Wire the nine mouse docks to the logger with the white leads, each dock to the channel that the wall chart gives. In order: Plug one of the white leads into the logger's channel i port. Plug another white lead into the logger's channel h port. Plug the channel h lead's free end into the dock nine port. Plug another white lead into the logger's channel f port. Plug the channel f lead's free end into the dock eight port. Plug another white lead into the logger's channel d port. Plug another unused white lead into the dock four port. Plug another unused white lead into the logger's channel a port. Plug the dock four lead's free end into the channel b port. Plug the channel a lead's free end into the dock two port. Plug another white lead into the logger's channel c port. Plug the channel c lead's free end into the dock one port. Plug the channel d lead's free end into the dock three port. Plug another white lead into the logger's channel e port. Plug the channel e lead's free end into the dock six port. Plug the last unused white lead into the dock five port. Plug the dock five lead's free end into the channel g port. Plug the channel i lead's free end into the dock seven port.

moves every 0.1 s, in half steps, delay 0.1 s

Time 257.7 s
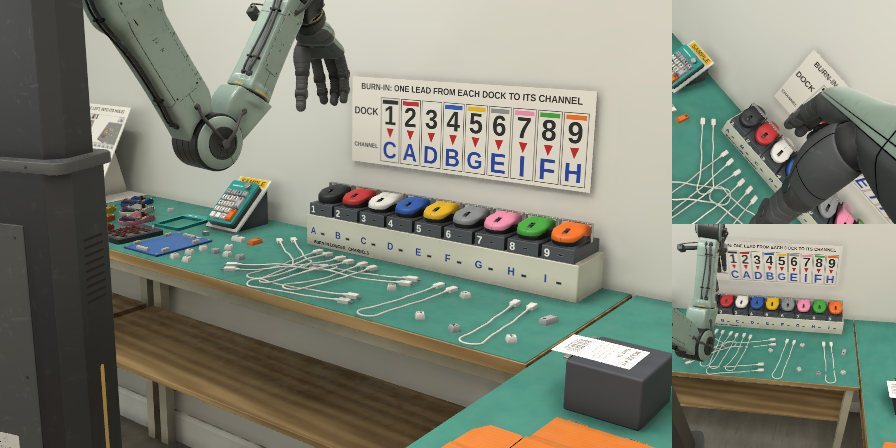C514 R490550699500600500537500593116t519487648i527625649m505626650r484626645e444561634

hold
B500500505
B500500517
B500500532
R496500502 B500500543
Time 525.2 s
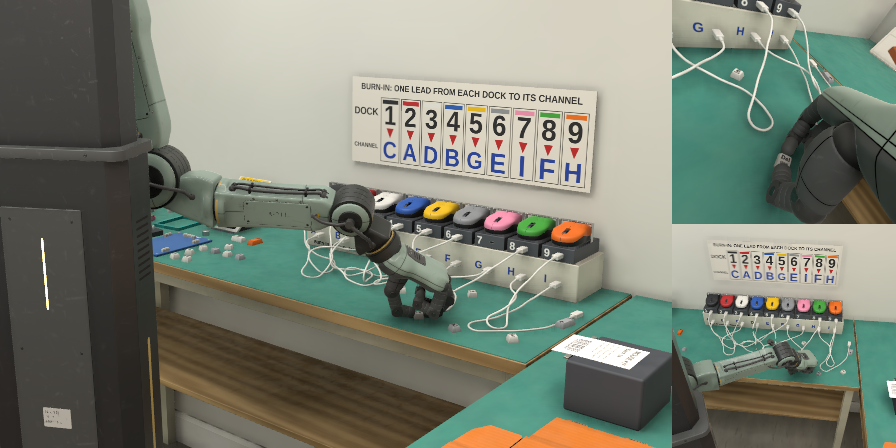C514 R539642627501597524600500497007t522537629i524570631m508554576r487551567e424575621

Rt500496500i499505500m500500501r500499501
Rt500493500i499509499m500499506r500498506
Rt500496499m500500507r500497508
Rt500499500m500500507r500498509
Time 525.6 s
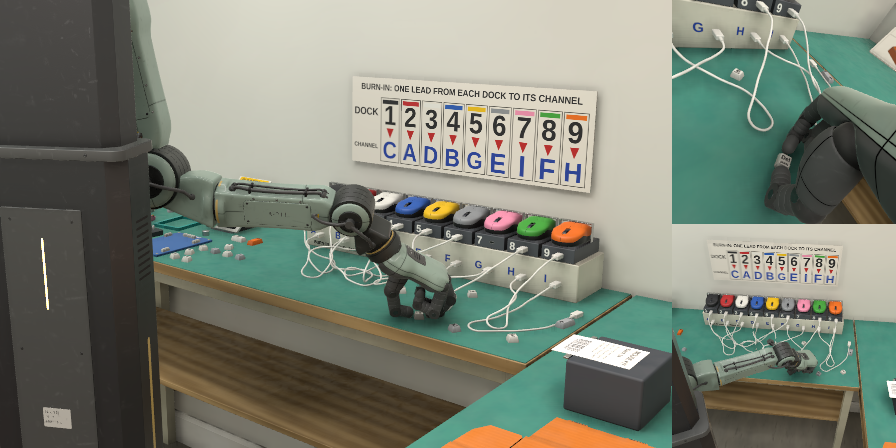C514 R539642627501597524600500497015t522531629i523577631m508553579r487550571e424575621

Rt500502500m500500507r500499506
Rm500499506r500500504
Rm500499505
hold
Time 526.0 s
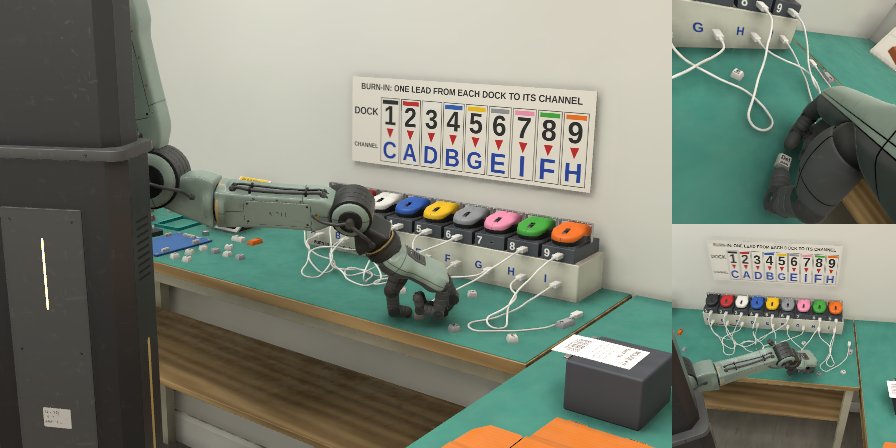C514 R539642627501597524600500497015t522532629i523580630m508552589r487548579e424575621

Rr500500501
hold
R500496500
R500490500
R500484500
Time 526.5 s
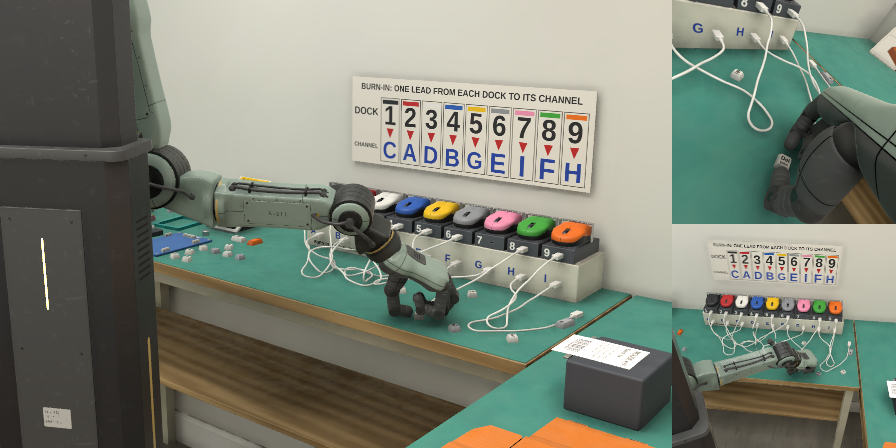C514 R539640627501597524600500497015t522533629i523580630m508552589r487548580e423575621

R499480502
R500472500
R500458500
R504442498502502501500
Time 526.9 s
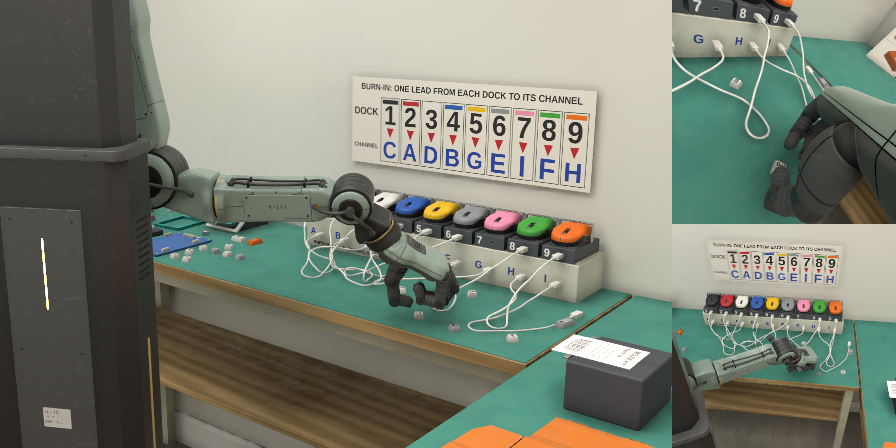C514 R539632627501597524600500497015t522533629i523580630m508552589r487548580e423575621

R514426493502506501500
R535420487503514499500
R557430482504522501500
R572442480507528500500
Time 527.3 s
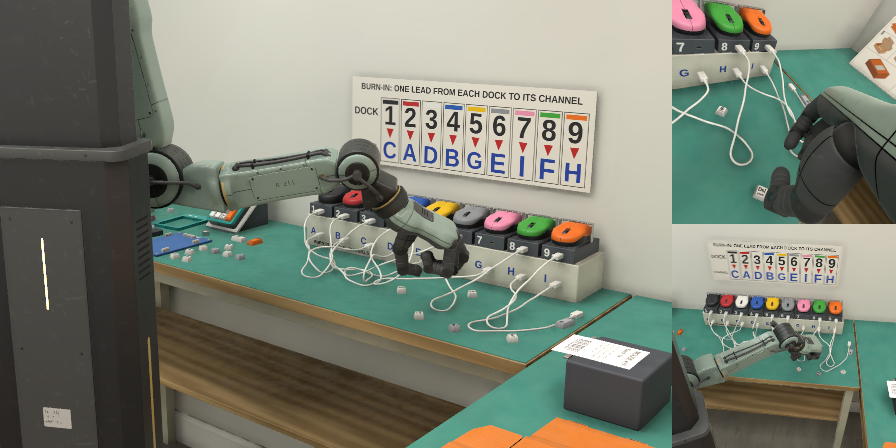C514 R548617624505596526599500483015t522533629i523580630m508552589r487548580e429574621

R578450479507530500500
R581452478506532499500
R580452480505532496500
R580456483505532496500
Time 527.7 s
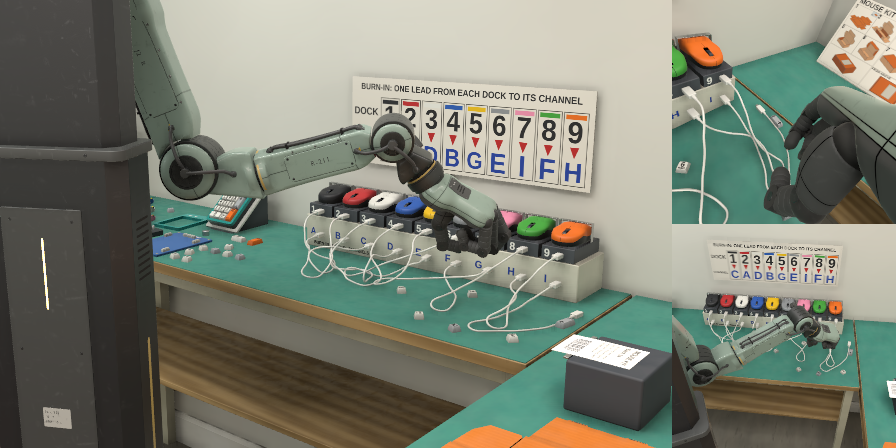C514 R564607620511595529593500463015t522533629i523580630m508552589r487548580e443569620

R581462488504532498500
R586472496504532501500
R589482506504534501500
R589488513502532501500
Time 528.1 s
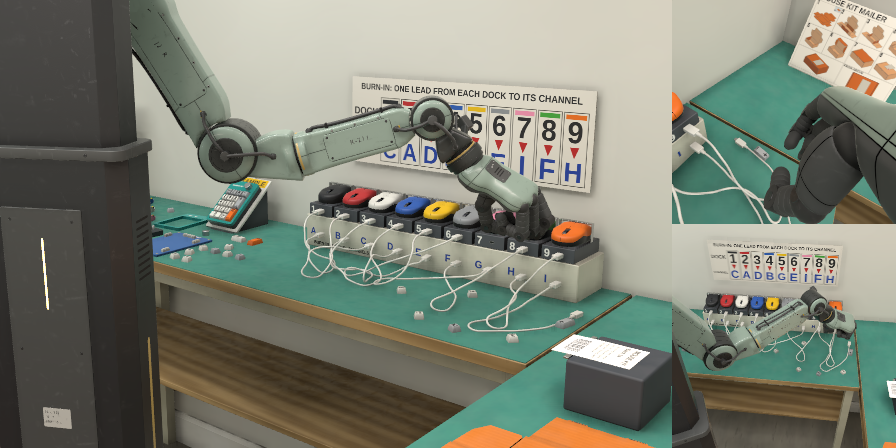C514 R583601619518594530581503441015t522533629i523580630m508552589r487548580e461561621

R585492517502530501500
R578494515502528501500
R568496513502524501500
R555496512502520501500
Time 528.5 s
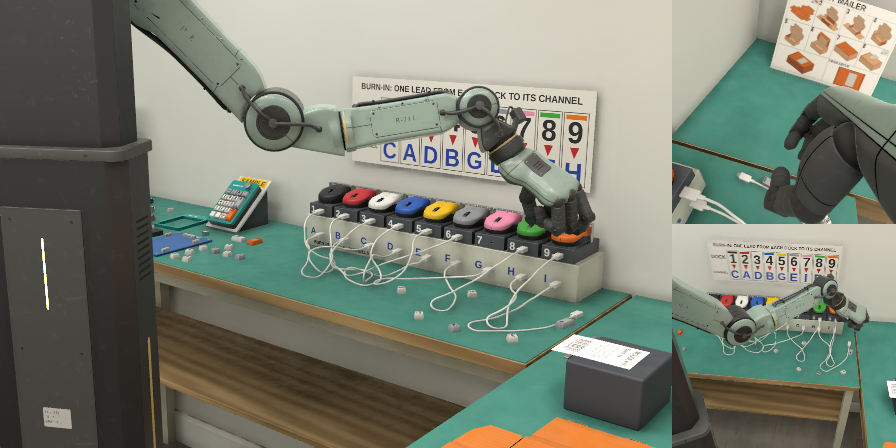C514 R603599622523593528566506425015t522533629i523580630m508552589r487548580e478547625

R529498507501512498500
R508500503
hold
hold
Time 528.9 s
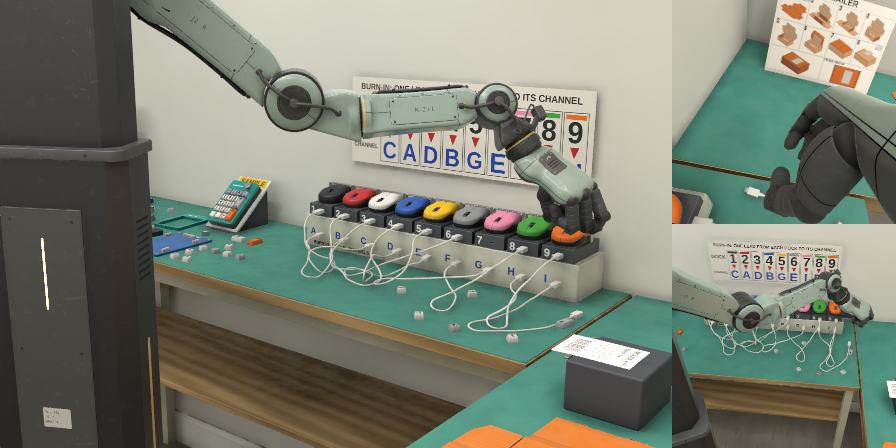C514 R605599623524593527563506423015t522533629i523580630m508552589r487548580e483542626

hold
R500508500e502506501
R500522500e502520501
R500534500e502534501
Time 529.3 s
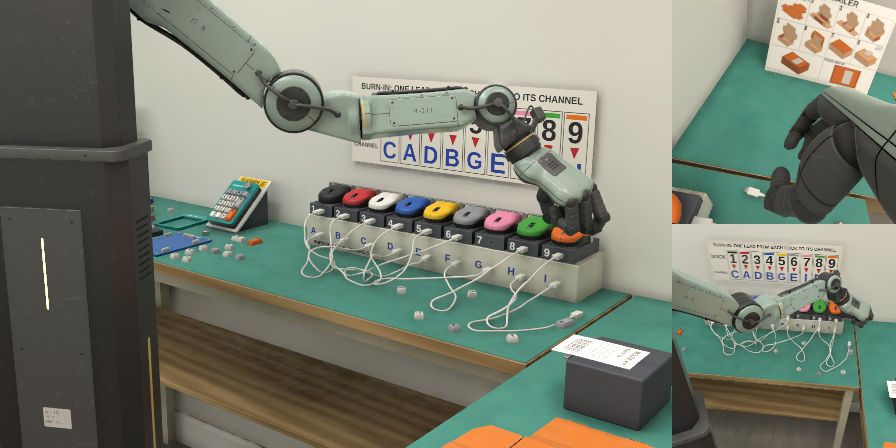C514 R605602623524593527563506423015t522533629i523580630m508552589r487548580e483544626

R500544500e502540501
R500550500e502538501
R498544499e502538501
R500536500e500538500
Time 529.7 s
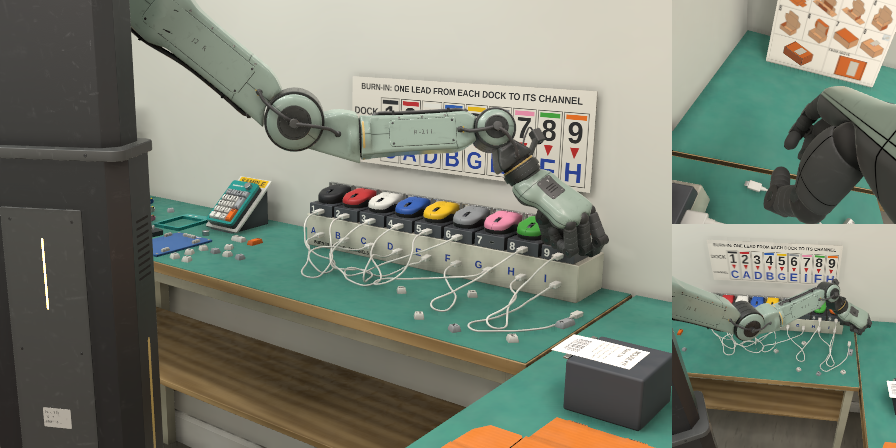C514 R605612623524593527563506423015t522533629i523580630m508552589r487548580e483553626

R500536500e502538501
R499538502e502538501
R500534500e500538500
R500536500e500538500
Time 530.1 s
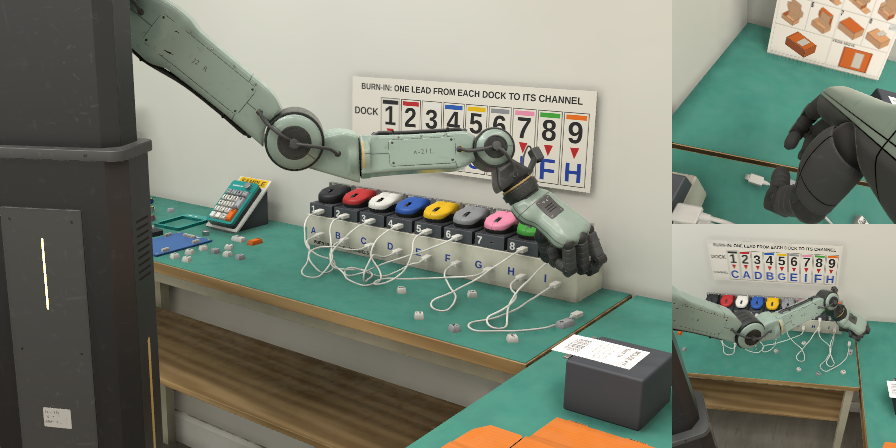C514 R605620623524593527563506423015t522533629i523580630m508552589r487548580e483561626

R498538499e502538501
R498536499e500538500
R500534500e502538501
R500530500e502538501
